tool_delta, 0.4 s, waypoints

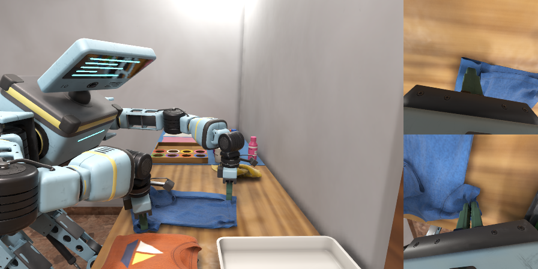R -164 436 722, 4 97 23, 33 21 -92, 5. L 109 438 919, 0 100 0, -12 0 -99, 0. Base. Camera 455, 0 22 98, 100 -2 0

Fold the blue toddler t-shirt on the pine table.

R503494492497499505502 L500500501 B500500500
